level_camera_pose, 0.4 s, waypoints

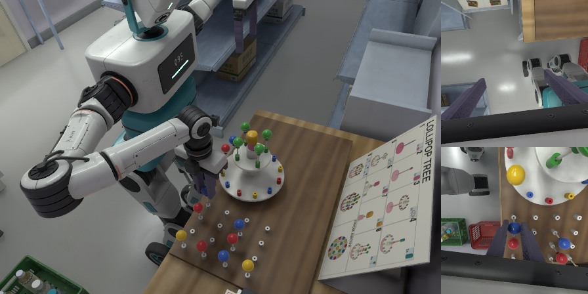R -82 720 511, 1 100 0, 83 -1 -56, 26. L 60 565 1052, 0 100 0, -40 0 -92, 128. Base. Camera 823, -4 73 68, 100 6 0
R479680378501600500583499444026 L515641513500600500460500408128 B500500500

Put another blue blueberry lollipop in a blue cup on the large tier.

R484665381500600500589500454020
